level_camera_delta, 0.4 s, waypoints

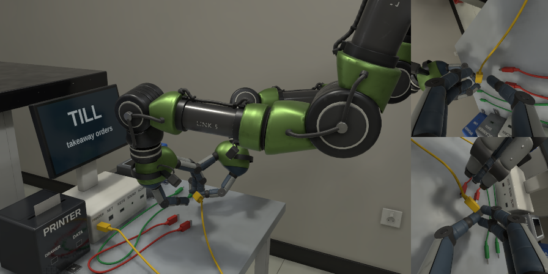R -18 403 812, -72 62 -32, -69 -64 33, 0, tips 0 -6 144, 12 10 146, -12 3 144. L -33 373 750, 57 70 43, -64 71 -30, 25, tips 0 22 145, 12 -21 146, -12 -20 146. Base. Camera 461, 0 31 95, 100 0 0

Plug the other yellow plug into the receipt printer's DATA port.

R500500500t500506496i500491496m500498499 L516525524504504502501i500501500 B500500500
